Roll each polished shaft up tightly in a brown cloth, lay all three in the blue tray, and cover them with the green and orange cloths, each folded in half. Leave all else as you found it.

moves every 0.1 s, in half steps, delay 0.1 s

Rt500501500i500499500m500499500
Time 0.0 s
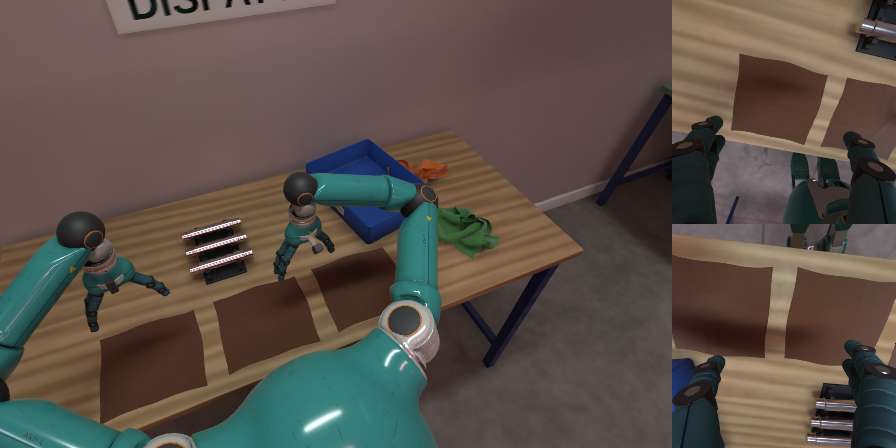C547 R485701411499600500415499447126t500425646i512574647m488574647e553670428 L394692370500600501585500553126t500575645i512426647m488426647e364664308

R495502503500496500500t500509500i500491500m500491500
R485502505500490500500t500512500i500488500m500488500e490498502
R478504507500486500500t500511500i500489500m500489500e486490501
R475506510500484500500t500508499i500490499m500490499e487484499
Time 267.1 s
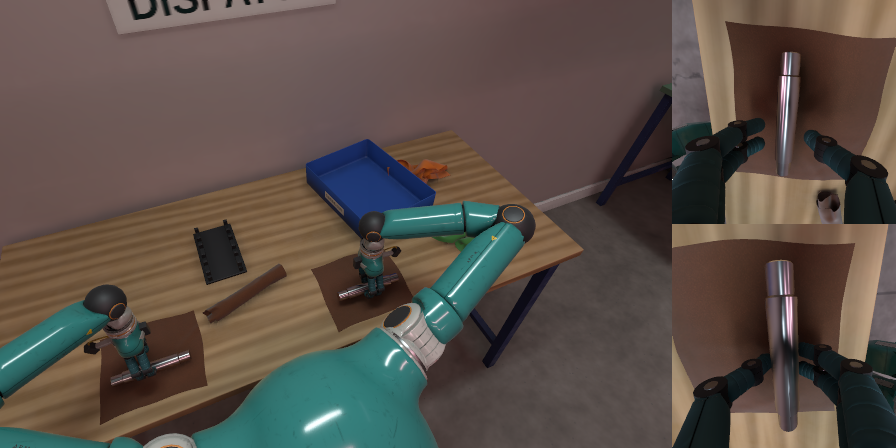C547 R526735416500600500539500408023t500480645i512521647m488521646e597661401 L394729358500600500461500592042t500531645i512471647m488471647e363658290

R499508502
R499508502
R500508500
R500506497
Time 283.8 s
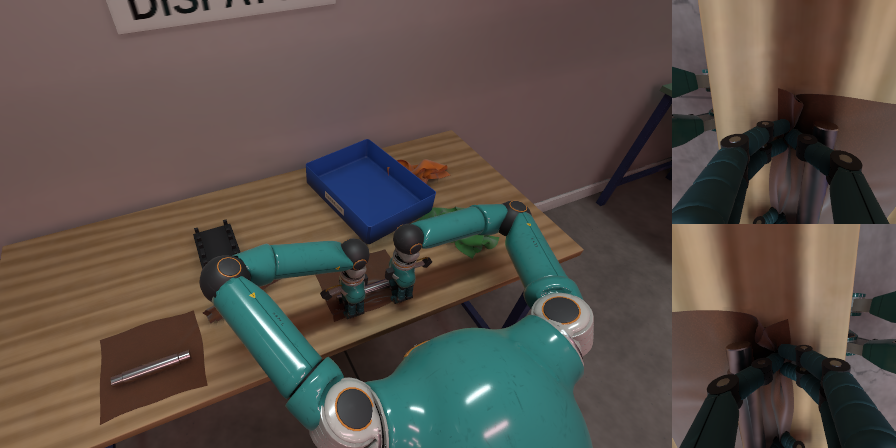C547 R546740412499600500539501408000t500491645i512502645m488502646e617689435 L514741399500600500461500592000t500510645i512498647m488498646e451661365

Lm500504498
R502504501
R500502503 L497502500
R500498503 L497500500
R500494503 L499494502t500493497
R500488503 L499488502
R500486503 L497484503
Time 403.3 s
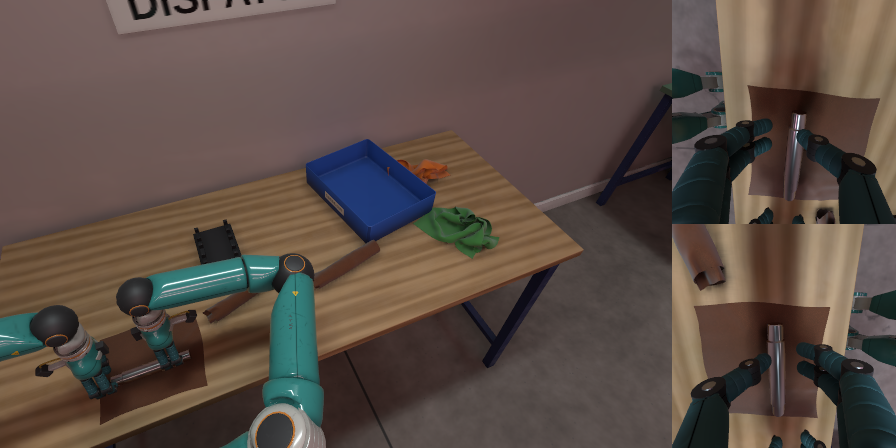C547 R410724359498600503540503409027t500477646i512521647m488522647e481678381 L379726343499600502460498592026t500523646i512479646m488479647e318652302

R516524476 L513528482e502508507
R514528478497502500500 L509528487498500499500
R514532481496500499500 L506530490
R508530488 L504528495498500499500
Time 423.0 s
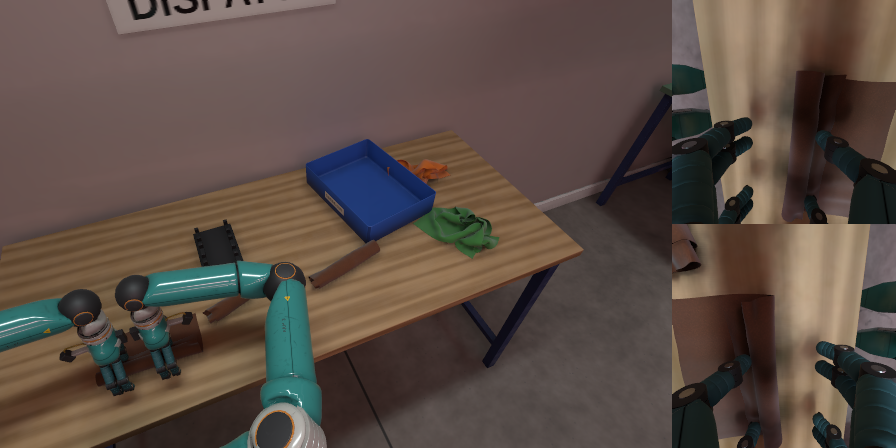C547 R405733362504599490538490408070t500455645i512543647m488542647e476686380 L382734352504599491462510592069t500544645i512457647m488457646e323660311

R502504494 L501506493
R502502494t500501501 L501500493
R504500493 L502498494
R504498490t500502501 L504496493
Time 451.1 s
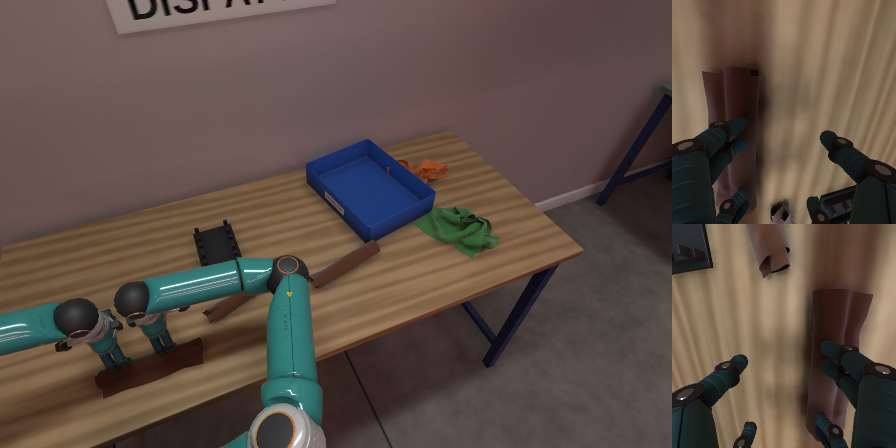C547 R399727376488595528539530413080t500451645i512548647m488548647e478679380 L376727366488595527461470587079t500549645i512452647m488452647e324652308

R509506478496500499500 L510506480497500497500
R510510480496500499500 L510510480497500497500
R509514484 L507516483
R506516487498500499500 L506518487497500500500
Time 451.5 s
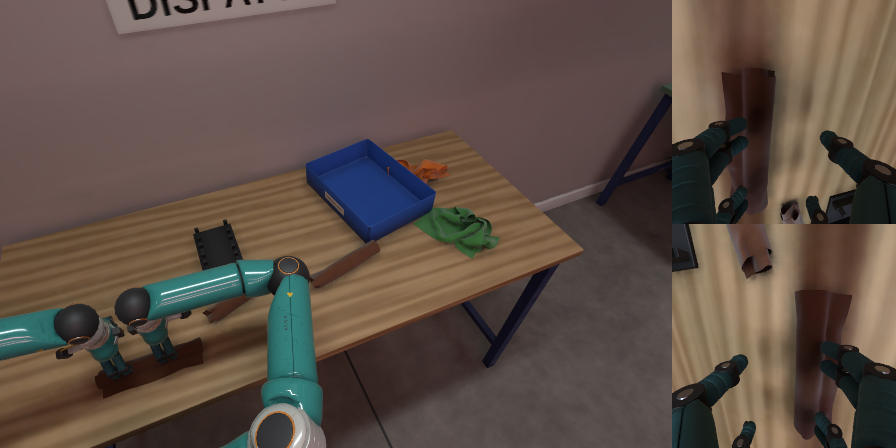C547 R401728372488596525539528412080t500451645i512548647m488548647e478680380 L378729362489596526461472588079t500549645i512452647m488452647e323653308

R504520493 L504520493
R500520497498500499500 L501518498498500499500
R499516502 L499516502
R498512506 L496512505
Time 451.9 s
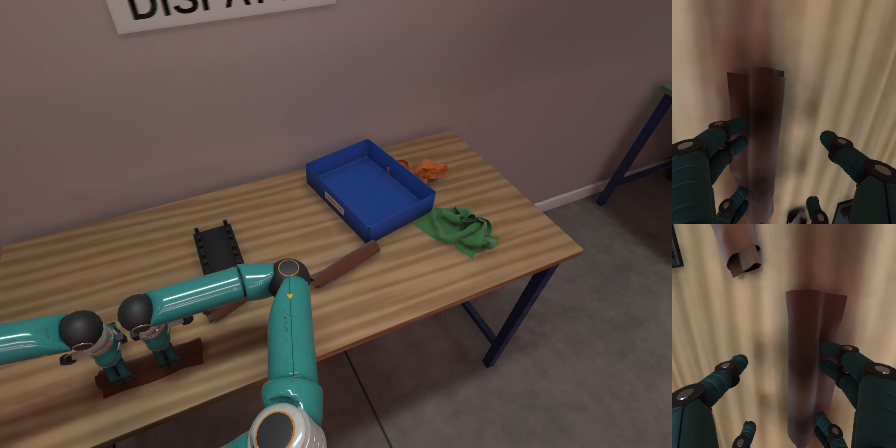C547 R401732371489596525539527412080t500451645i512548647m488548647e478683380 L379733361489596524461473588079t500549645i512452647m488452647e323655309

R496508510 L495506509
R495504512 L495502512
R495500512 L495500512
R495496509 L498498509
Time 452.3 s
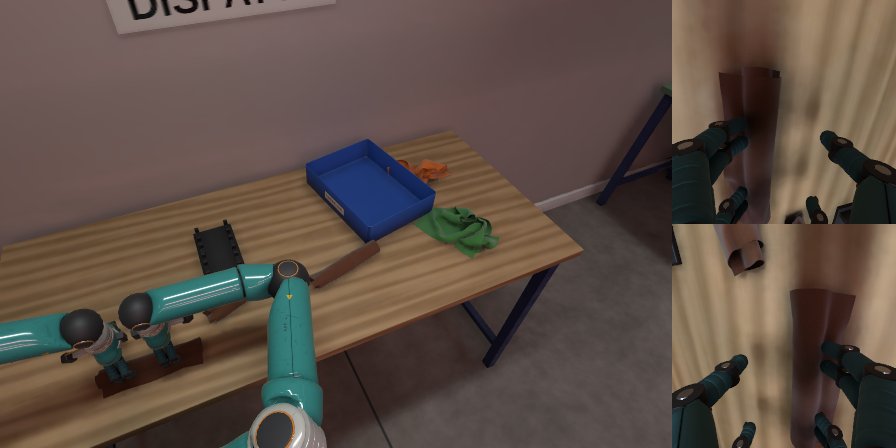C547 R400733373489596524540527412080t500451645i512549647m488548647e478683380 L378734363489596524461473588079t500549645i512452647m488452647e323656309

R496494507502500501500 L498494509502500501500
R495494509i500499500 L495494509
R495494512502500501500 L495494512
R495496512502500501500 L495494512502500501500m500501500
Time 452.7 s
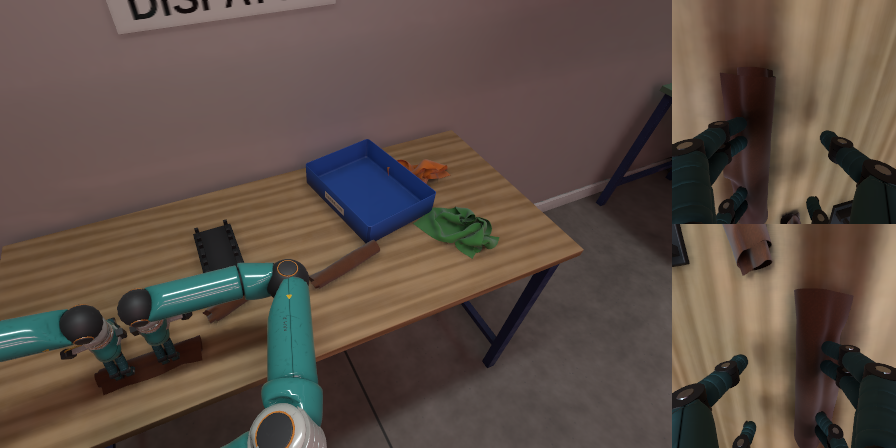C547 R399732375489596525539527412080t500451645i512549647m488548647e478683380 L377733365489596525461473588080t500549645i512452647m488451647e324656309

R495494512 L495494512
R494494513502500501500 L495494512503500500500e503492500
R494494513503500500500 L494496513
R494496513503500500500 L494496513502500501500
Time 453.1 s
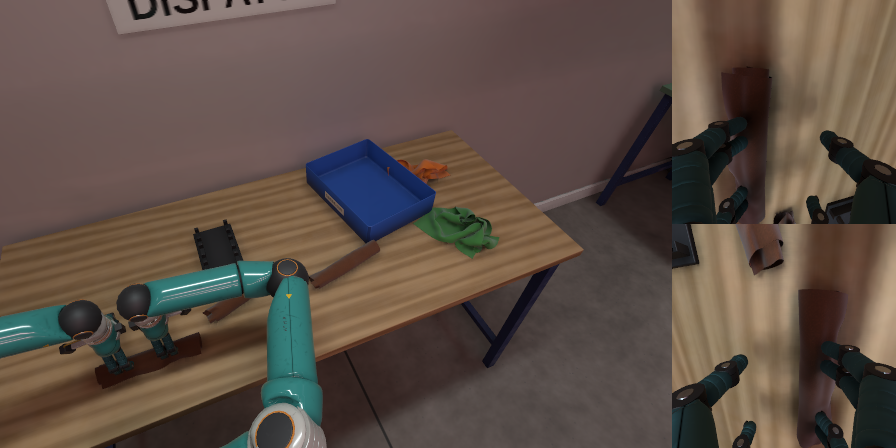C547 R398731377488596526539528412080t500451645i512548647m488548647e478682380 L376732367489596526461471587080t500549645i512452647m488452646e324655309

R492496515 L494496513502500501500
R494498516502500501500 L492496515
R494498516 L492498515502500501500
R495498514502500501500 L492498515
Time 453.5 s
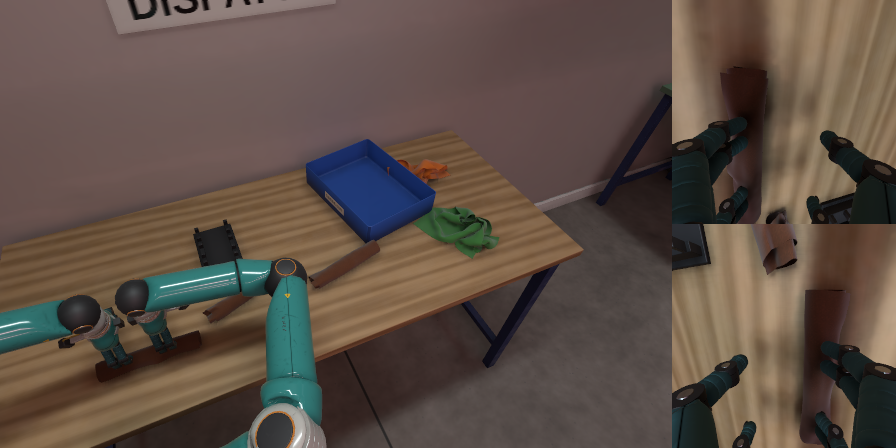C547 R397730381488596527539530413080t500451645i512548647m488548647e477681380 L374731370488595527461470587080t500549645i512452647m488452646e324655310

R492500515503500503500 L492498515502500501500
R494500516 L494500516
R492502515503500500500 L495500514503500500500
R492504515 L494500513
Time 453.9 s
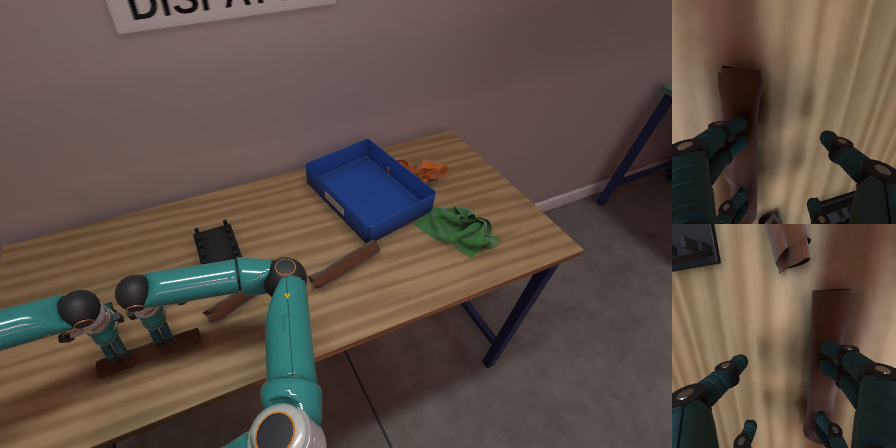C547 R395729384487595528539531413079t500451645i512548646m488548646e476681380 L373730374487595528461469587079t500549645i512452647m488452646e325655310

R494504513e497494500 L492502515502500501500
R494504513503500503500 L494502513502500501500m500499500
R495504512m500501500 L495502512
R495506512i500501500 L495502512503500500500
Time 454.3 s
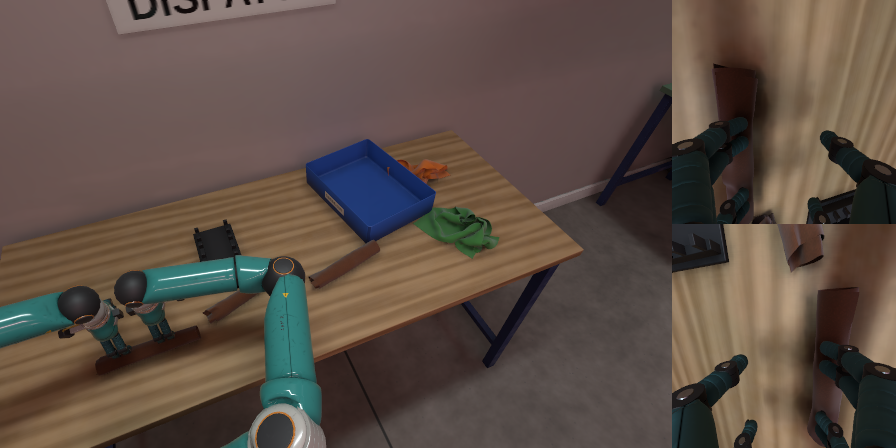C547 R394729387486595529539532414079t500451645i512547647m488547646e476680380 L372730376487595529461468587079t500549645i512452647m488453646e325656311

R495506509 L495502509
R496504507503500500500i500502500 L495502509502500501500
Rm500502500 L498500506
L500500503502500501500
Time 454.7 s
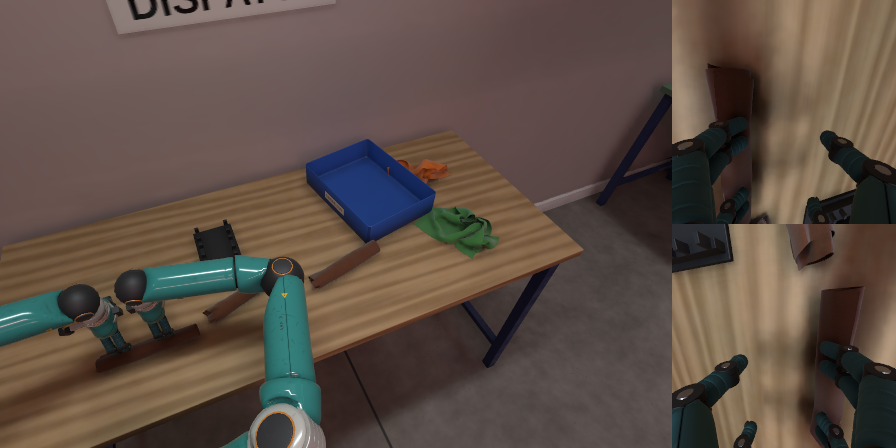C547 R393730389487594530539533414079t500451645i512547647m488547646e475681380 L371731378487595530461467586079t500549645i512452647m488452646e325657311

hold
Rm500502500
R500500500i500502500 L500498500
R499494502500498500500 L498494499500498500500
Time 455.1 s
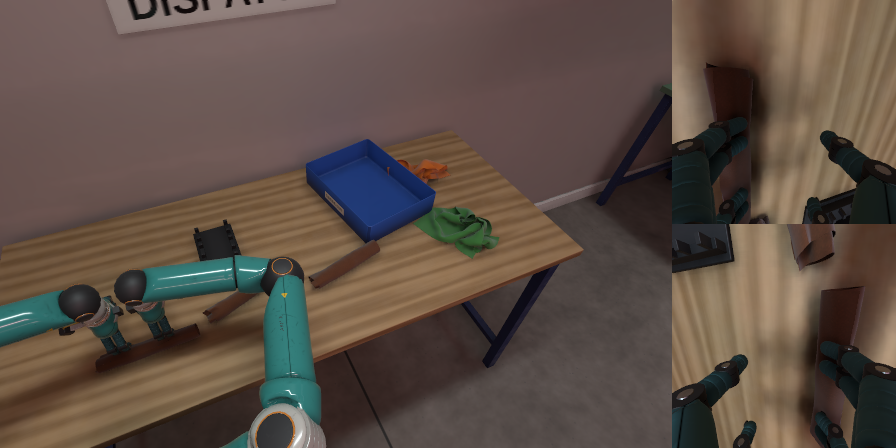C547 R393729388487594530539533414079t500451645i512548647m488547646e475680380 L371730378486594530462467586080t500549645i512452647m488452646e325656311

R497490503m500503500 L498488499
R496488502498496499500m500501500 L500486497498496499500
R498488499i500499500m500499500 L500488497
R502492491497498500500 L502492491496498499500
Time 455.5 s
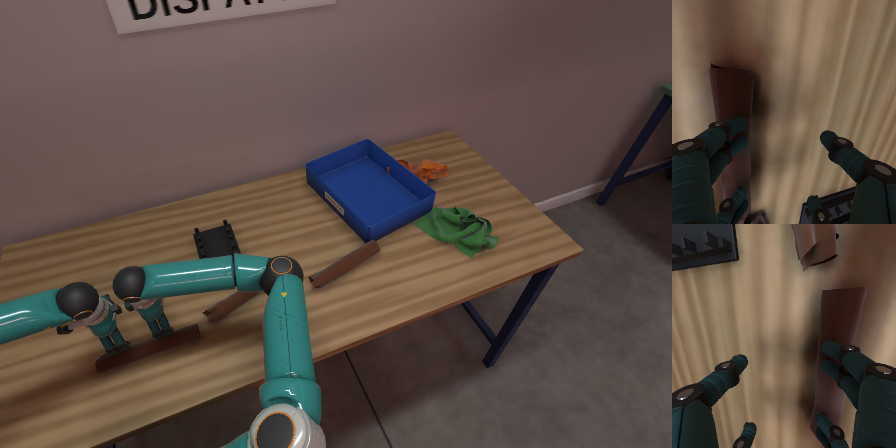C547 R393727389487595529541532415081t500451645i512549647m488549646e475679380 L371728378486595529459467585080t500549645i512452647m488452646e325655311

R508494485496500499500 L508496485
R512498481496500499500 L512498481497500497500
R510500480497500497500 L510502480497500497500
R510506480497500497500 L509506478496500499500
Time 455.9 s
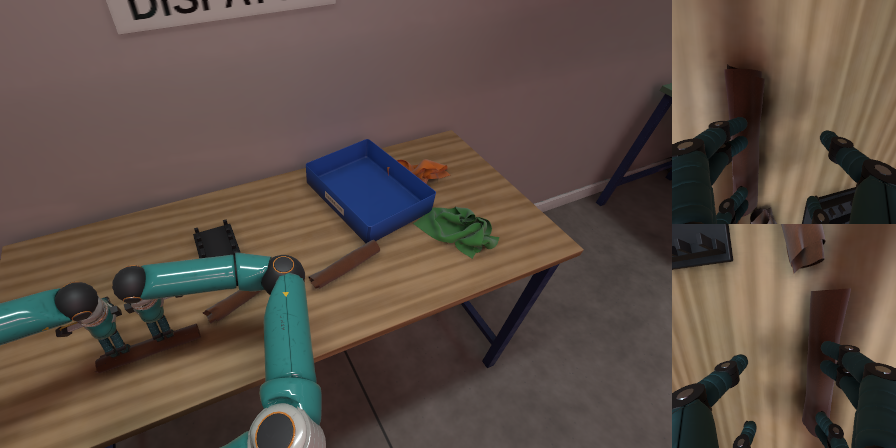C547 R395727385487596527541530414080t500451645i512548647m488548646e476679380 L373727374487595527459470586080t500549645i512452647m488452646e325655310

R510512480496500499500 L510512480496500499500e500498500
R509516484496500499500 L509516484496500499500e500498500
R506516487 L506516487
R504520493498500499500 L504520493498500499500
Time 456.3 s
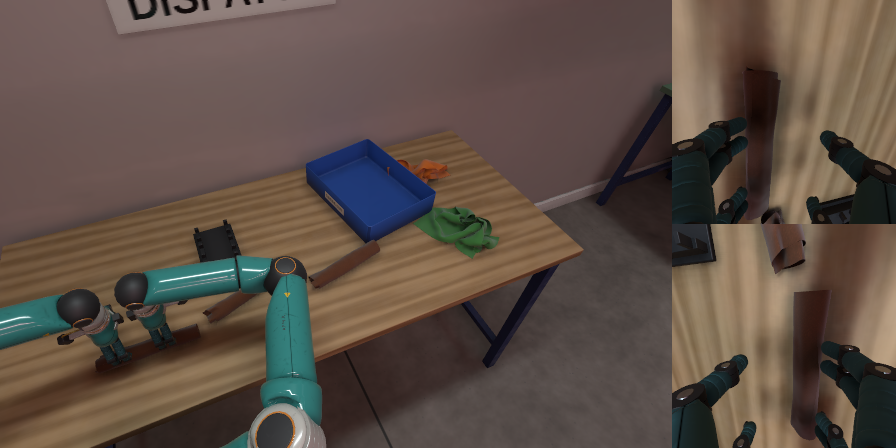C547 R397729381488596524542527413080t500451645i512548647m488548646e477680380 L374730370488596525459473587080t500549645i512452647m488452646e325654310

R501520498 L501520498
R499516502 L499516502
R496510505 L496510505
R495506509 L495506509
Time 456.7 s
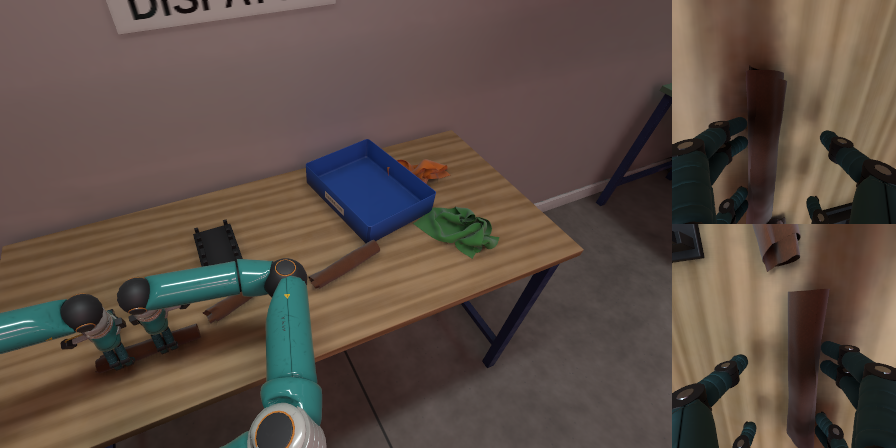C547 R397733381489596524542527413080t500451645i512548647m488548646e477682380 L374734370488596524458473587080t500549645i512452647m488452646e325657311

R495504512 L495504512
R496500510 L495500512
R496496507 L496496507
R495494509502500501500 L496494507
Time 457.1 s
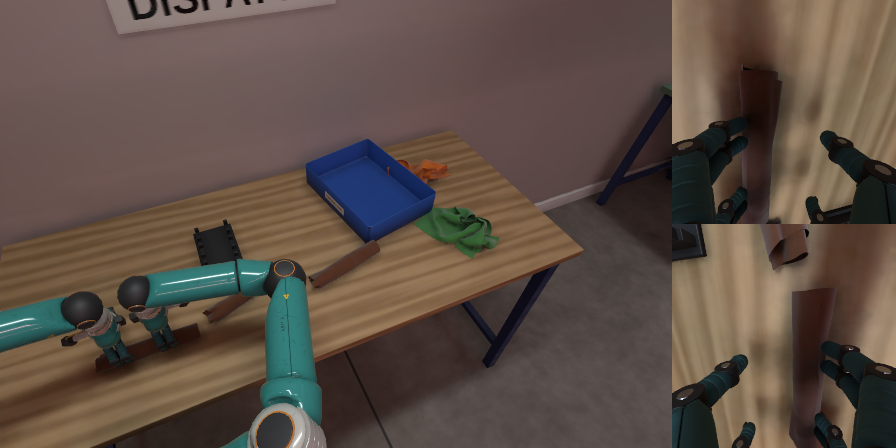C547 R396733383489596524542527413080t500451645i512548647m488548646e476682380 L373734372488596524459473587080t500549645i512452647m488452646e325657311

R495494509 L495494509502500501500
R495494509502500501500 L496494510
R494494510 L496494510502500501500
R495494512502500501500 L495494512
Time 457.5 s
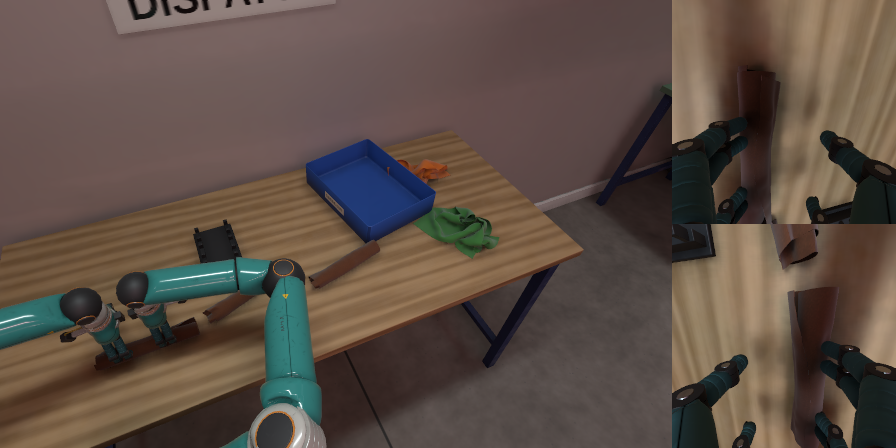C547 R395732385488596525541528413080t500451645i512548647m488548646e475682380 L372732374488596525459472587080t500549645i512452647m488452646e325657311

R494494513503500500500 L495496512503500500500
R494496513503500500500 L494496513
R494496513 L492496512502500501500
R494496513502500501500 L494496513502500501500
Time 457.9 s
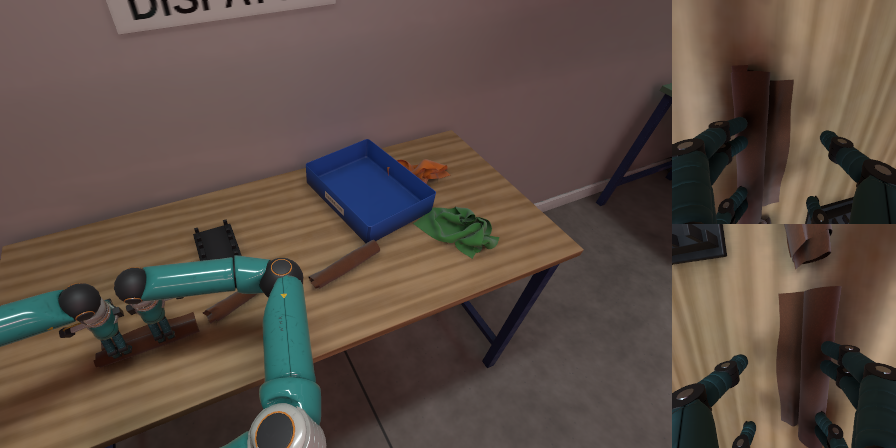C547 R393730388488596526542529414080t500451645i512548647m488548646e474681380 L371731377487596526459471586080t500549645i512452647m488452646e325657312

R492498515503500503500 L492496515
R492498515 L492496515502500501500
R492500515 L494498513502500501500
R494500516502500501500 L494498516
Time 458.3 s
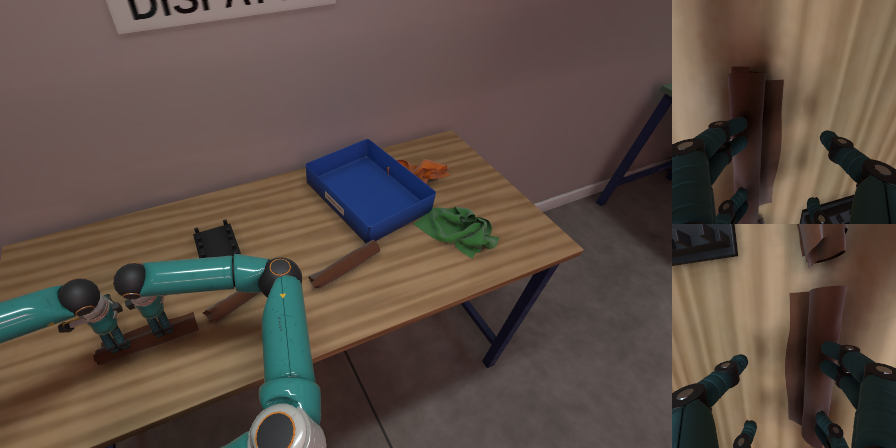C547 R392729391487595527541530414080t500451645i512548646m488548646e474681380 L369731380487595527459470586080t500549645i512452647m488452646e326657312

R494502516 L492498515503500500500m500501500
R492504515504500501500 L492500515
R492504515 L492500515502500501500
R494504513 L494502513502500501500
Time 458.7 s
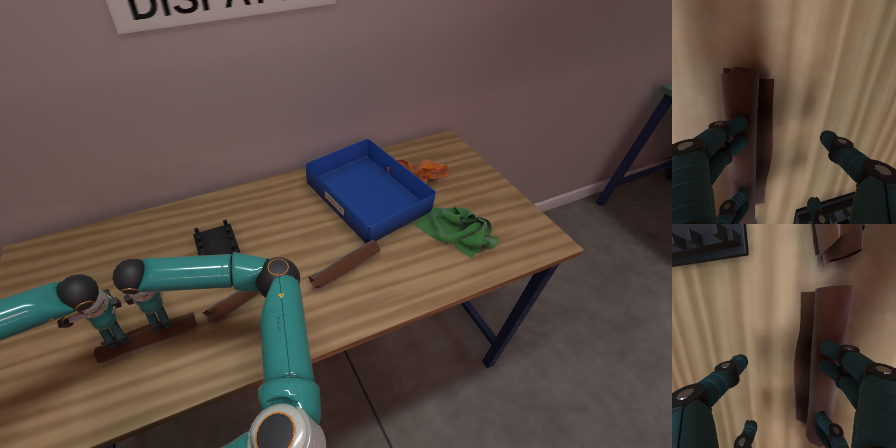C547 R390729394486595528541531414079t500451645i512547646m488547646e473681380 L368730383487595528459469586079t500549645i512452647m488452646e326658313

R494506513502500501500m500501501 L494502513
R494506510 L494502513502500501500
R496506510i500501501 L495502512m500499501
R496504510503500500500m500503500 L495502509503500500500
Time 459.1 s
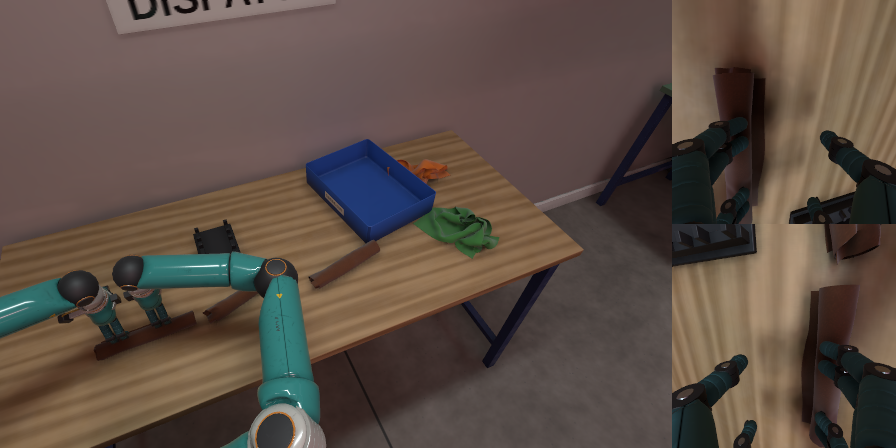C547 R389729397486595529541532415078t500451645i512547647m488546647e472681380 L367730386486595529459468586079t500549645i512452647m488453646e327658313

R496504507i500502501 L496502507503500500500
R497502503502500501500i500502500m500503500 L499502504502500501500
Lm500499500
hold
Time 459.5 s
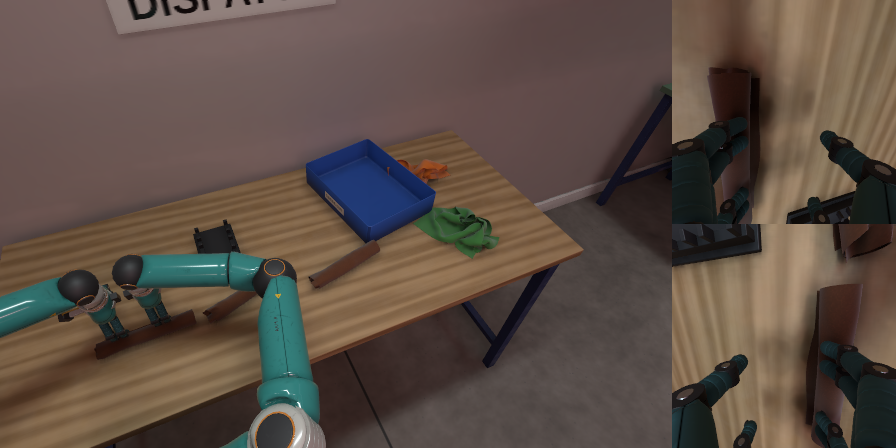C547 R389729398486594530541533415080t500451645i512548647m488548647e471681380 L366730387486594530459467585079t500549645i512452647m488452647e327659314

R500502500m500502500 L500500500
hold
L500498500m500499499
R500496500i500501499 L500494500500498500500
R500490500500498500500 L498488499
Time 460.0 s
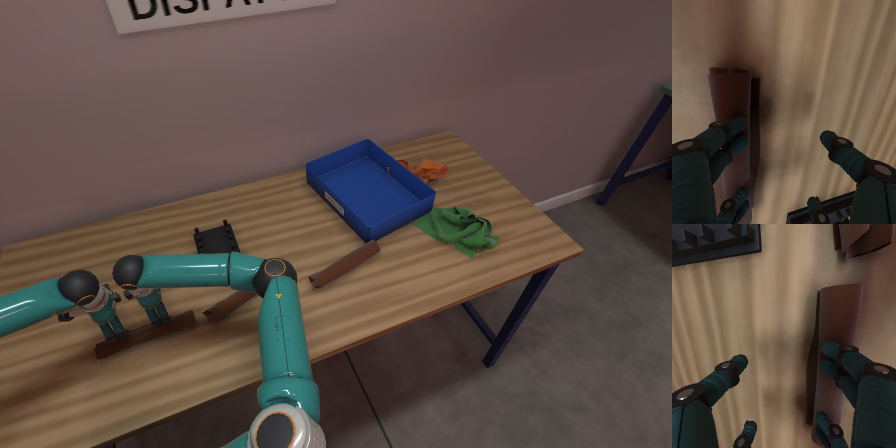C547 R389729398486594530541533415080t500451645i512548647m488548647e471681380 L366730387485594530459467585080t500549645i512452647m488452647e327658314

R498486499498496499500m500502499 L500486497498498499500
R500488497i500499500m500500499 L502490494498498499500m500501500
R502492491497500500500i500499500m500499500 L504494490497498500500e503486497
R508496485496500499500 L506496484496500499500
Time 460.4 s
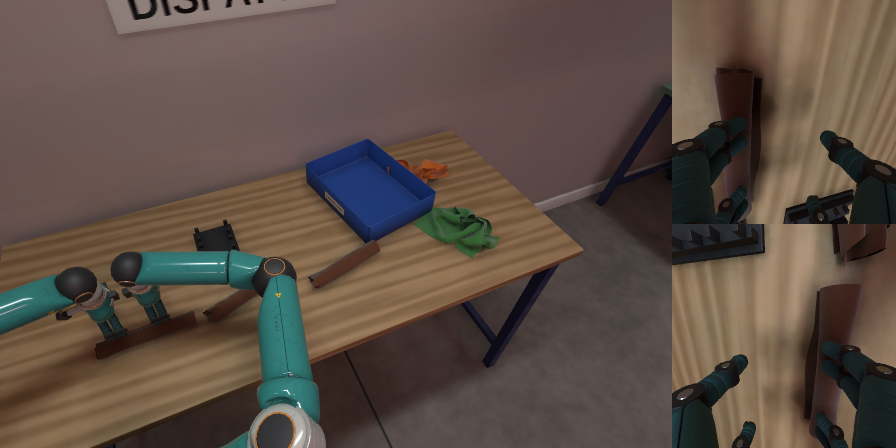C547 R389727397486595528543532415081t500451645i512548646m488549646e471680379 L367728386486595529458468585080t500549645i512452647m488452646e327657313

R510498482 L510498482497500497500
R512500481497500497500 L510500480497500497500
R510506480497500497500 L510506480496500499500
R510510480496500499500 L509510481496500499500
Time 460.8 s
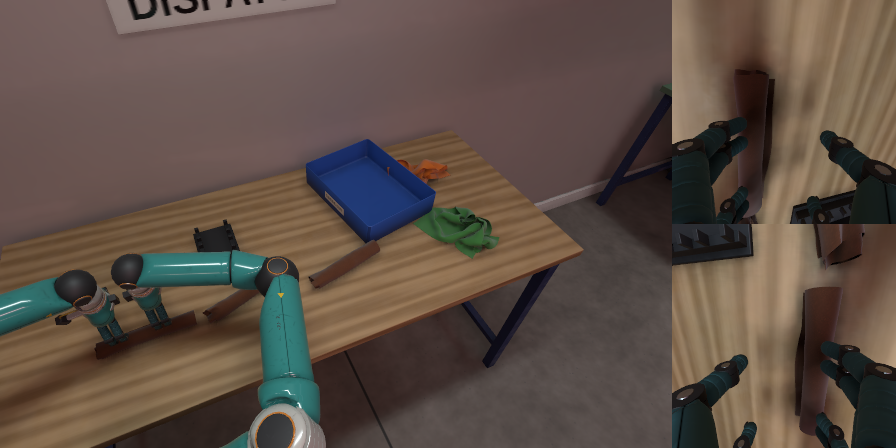C547 R391727393487596526543529415080t500451645i512548646m488548647e473680380 L369728381487596526457471586079t500549645i512452647m488452646e326656312

R509514484 L509516484
R506518487497500497500 L506518487497500497500
R504520493 L504520493
R500520497e500502500 L501518498
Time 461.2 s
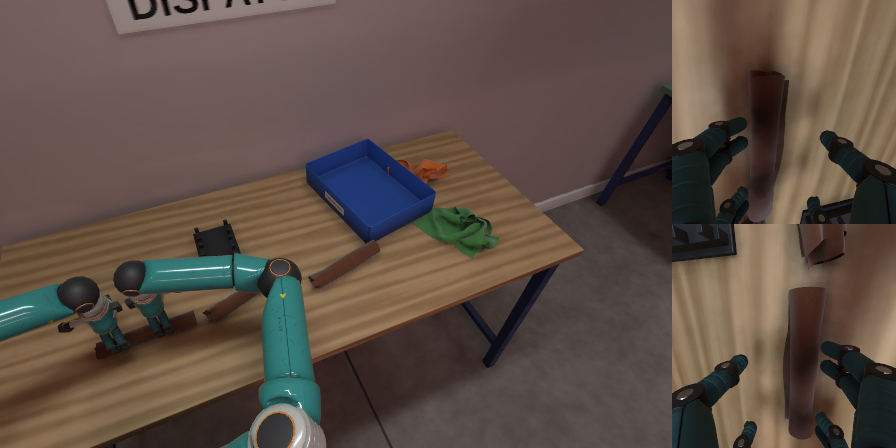C547 R392730390488596524543527414080t500451645i512548646m488548647e474681380 L370731378488596524457473586079t500549645i512452647m488452646e326657312

R499516502 L500516503
R498510506 L498512506
R495508509 L495508509
R494504510 L494504510
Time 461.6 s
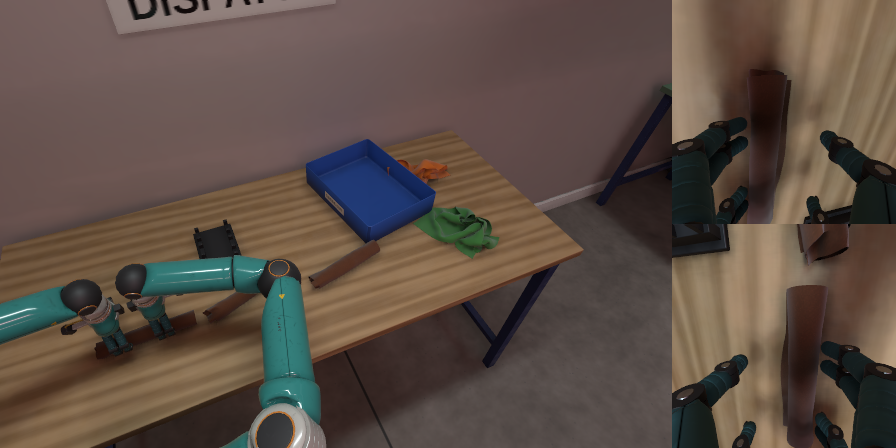C547 R392733391488596524543527414080t500451645i512548646m488548647e473682380 L370734379488596524457474586079t500549645i512452647m488452646e326659313

R495500509 L495500509
R496496507 L496496507
R495496509502500501500 L496494507502500501500
R495494509 L498494509
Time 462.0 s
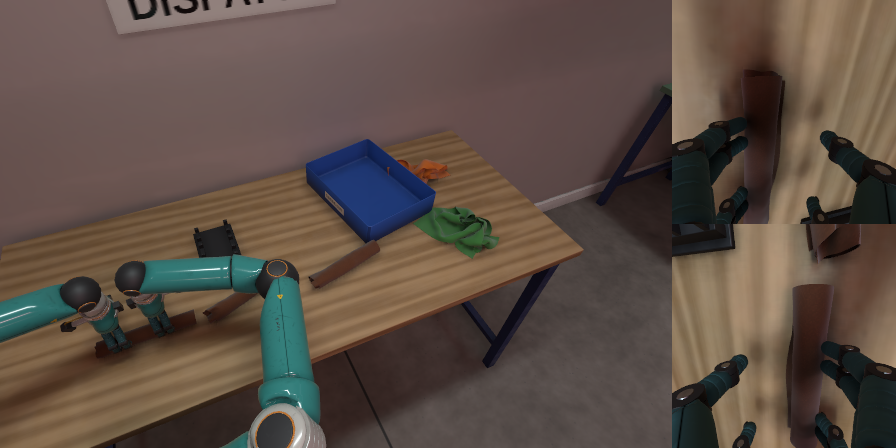C547 R391733392488596524543527414080t500451645i512548646m488548647e472682380 L369734381488596524457473586079t500549645i512452647m488452646e326659313

R496494510502500501500 L496494510502500501500
R495494512502500501500 L495494512
R495494512 L494494510502500501500
R494494510502500501500 L494496510
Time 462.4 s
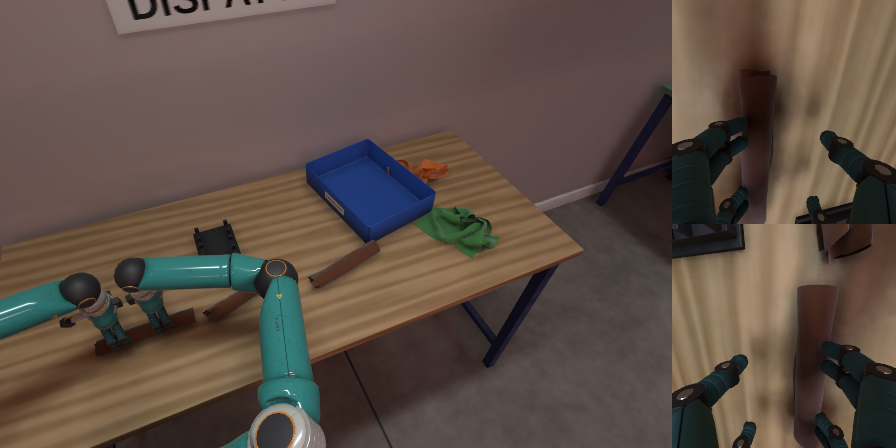C547 R390731395487596525543528414080t500451645i512548646m488548647e472682380 L368732383487596525457472586079t500549645i512452647m488452646e327659314

R492494512 L494494513503500500500
R492496515503500500500 L494496513
R494496513 L494496513502500501500
R494498513502500501500m500499500 L494496513502500501500
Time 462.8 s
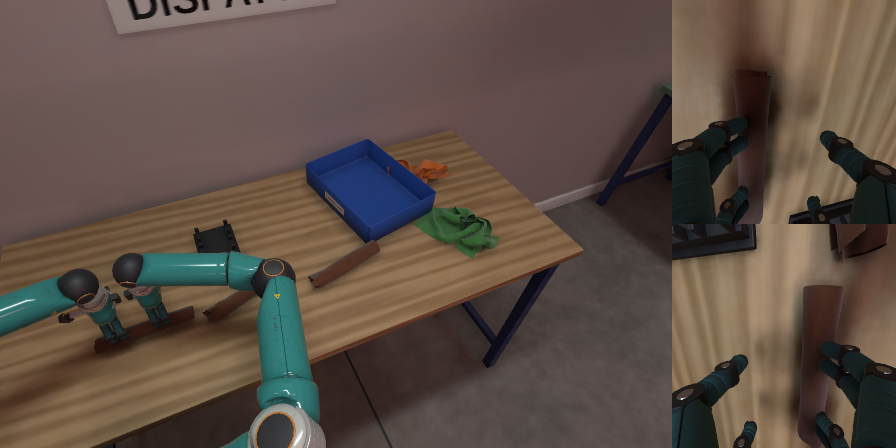C547 R388730398487596526543529415080t500451645i512548646m488549647e470681379 L366731386487596526457471586079t500549645i512452647m488452646e327659314

R492498515503500503500 L492496515
R492498515 L492496515502500501500
R492500515i500500501 L492498515
R492502515502500501500 L492498515503500500500
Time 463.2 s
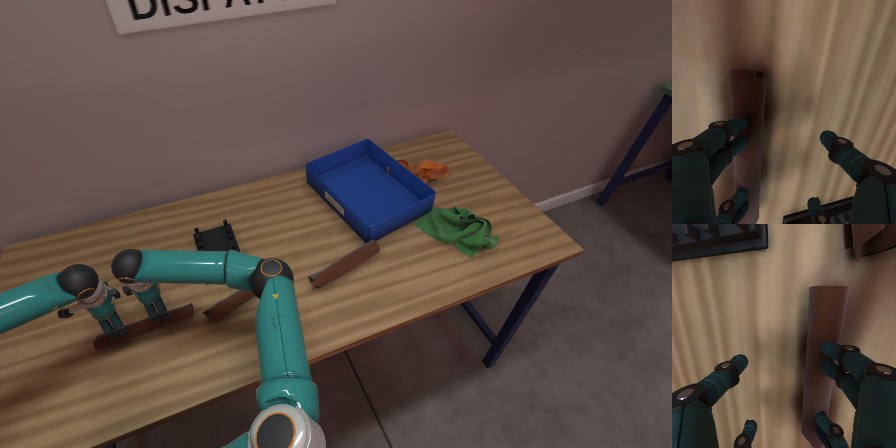C547 R387729401486595527543530415080t500451645i512548646m488548647e469681379 L365730389486595527457470585079t500549645i512452647m488452646e328659315

R492502515m500499500 L494500513503500500500
R492504515504500501500 L492500515
R492506515 L492502515502500501500
R494506513 L494502513
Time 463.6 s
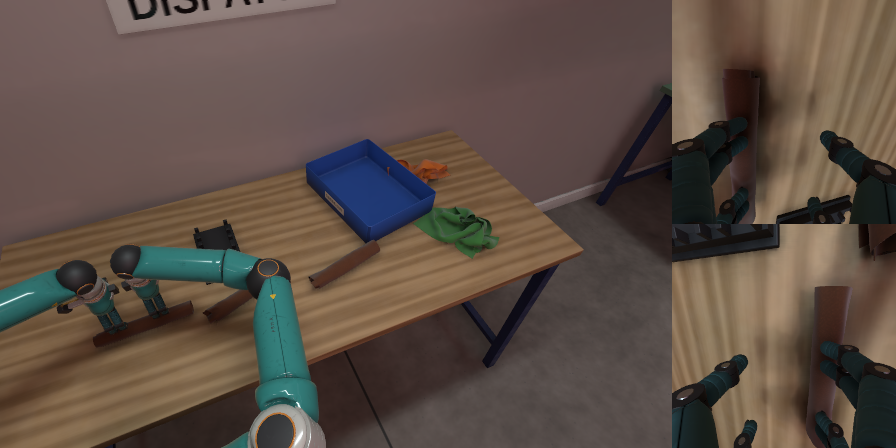C547 R386729403486595528543532415079t500451645i512547647m488547646e468680379 L363730392486595528457469585079t500549645i512452647m488452646e328660315

R495506512502500501500 L494502510502500501500m500499501
R494506510 L495504509
R495506509i500502500m500501500 L495504509502500501500
R496506507502500501500 L495502509502500501500
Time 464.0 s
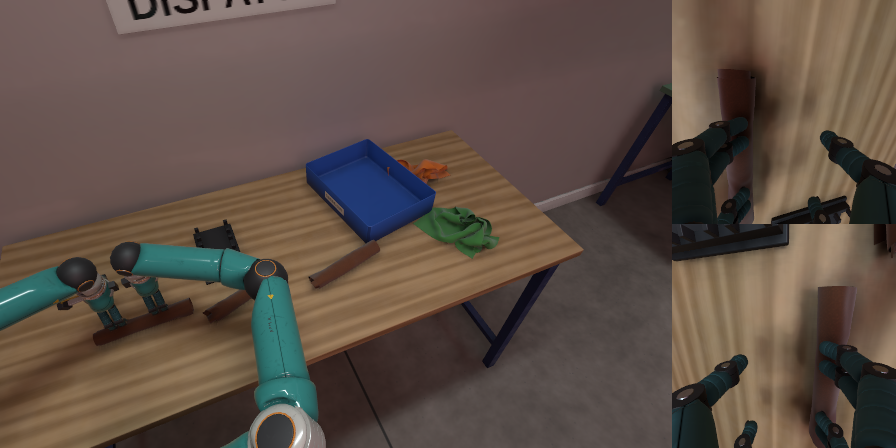C547 R384729406485595528543532415078t500451645i512546647m488546646e466681379 L362730394486595529458468585079t500549645i512453647m488453647e329661316

R499504504i500503500m500502500 Lm500498500
Lm500498500
R500502500503500500500m500503500
Ri500504499 Lm500497500
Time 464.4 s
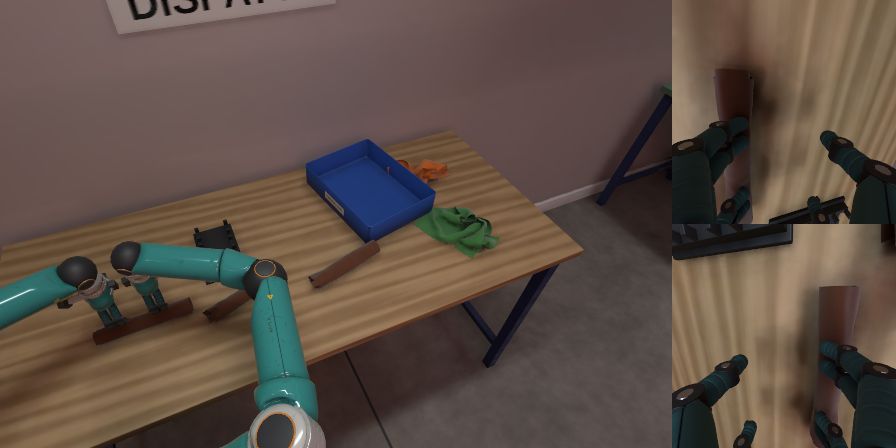C547 R384729406485594530543533416079t500451645i512547647m488547646e466681379 L362730395485594529458467584079t500549645i512453647m488453647e330661316

hold
Rt500504500i500498500m500496500 Lt500496500i500504500m500502500
R499498502497498500500t500505500i500495500m500495500 L499496502498498499500t500495500i500505500m500504500
R496492505496498499500t500505500m500495500 L499492502497496497500
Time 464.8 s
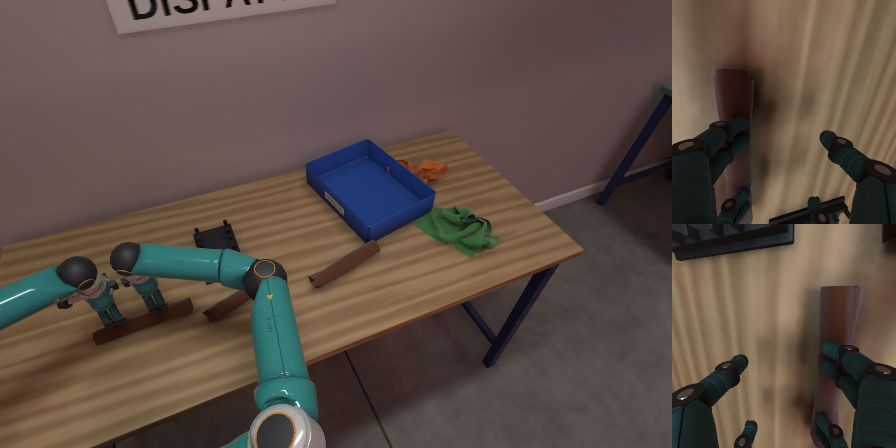C547 R384729406485594530543533416077t500453645i512547646m488546646e466681379 L362730395485595529458467584076t500547645i512454647m488454647e330661316

R496488505494496498500i500495500m500495500 L499488502494496498500t500497500i500505500m500504500
R497490500493496496500t500504500i500496500 L498490499493498496500t500501500i500501500m500500499
R502494491490498494500m500497500 L502494491491498495500t500496500i500503500m500502500
R507498483488500492500m500499500 L509498481490498494500t500497500m500503500
